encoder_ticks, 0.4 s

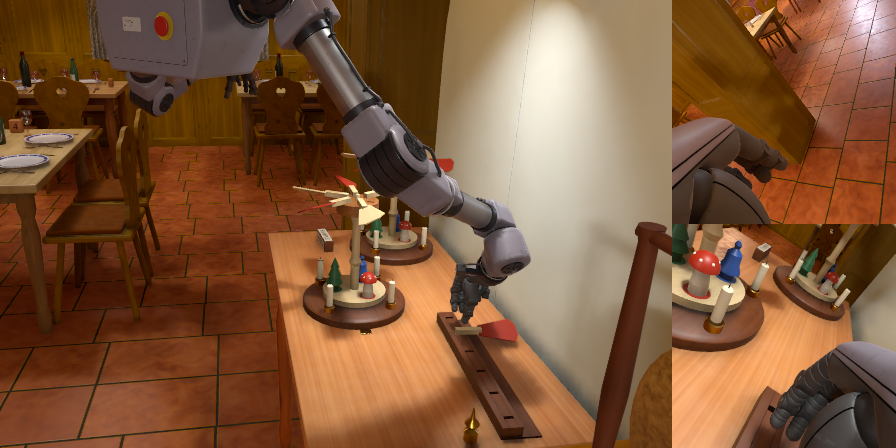R joints -9 42 66 92 -55 -82, 306 -490 898, -3 9 -99, 74 67 4, 30, tips 15 24 124, 23 70 126, 5 70 126, -11 40 66, -27 37 59. L joints 29 27 96 27 -88 3, 593 425 1247, 0 0 -100, -100 0 0, 96, tips 15 12 123, 26 -105 124, 5 -106 125, -16 -106 122, -40 -102 103. Torso joints 797. Base. Camera -805 -913 1526, 77 53 -35, 57 -82 3
1942,2524,2803,3100,1421,1117,30,15,24,124,23,70,126,5,70,126,-11,40,66,-27,37,59,2380,2354,3143,2351,1050,2080,96,15,12,123,26,-105,124,5,-106,125,-16,-106,122,-40,-102,103,797,0,0,2048

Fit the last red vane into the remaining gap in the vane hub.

1970,2503,2748,3090,1420,1078,31,15,24,125,23,69,126,5,69,125,-11,40,66,-27,37,59,2380,2354,3142,2351,1050,2080,96,15,12,123,26,-105,124,5,-106,125,-16,-106,122,-40,-102,103,797,0,0,2048
